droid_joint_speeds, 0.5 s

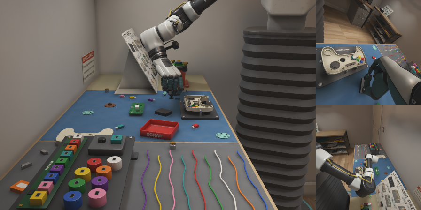R joints -11 54 107 81 -64 -52, 358 -365 65, 0 0 -100, 53 85 0, 9, tips 18 29 107, 18 62 108, 7 44 68, -10 41 61, -21 40 55. Torso joints 438. Base. Camera 1354 -30 372, -89 -35 -31, -36 93 0

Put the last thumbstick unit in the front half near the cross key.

[0.15, -0.25, 0.09, 0.03, -0.84, -0.80, 0.94, 0.000, 0.000, 0.000, 0.000, 0.000, 0.000, 0.000, 0.000, 0.000, 0.000, 0.000, 0.000, 0.000, 0.000, 0.000, 0.000, 0.000, 0.000, 0.000]
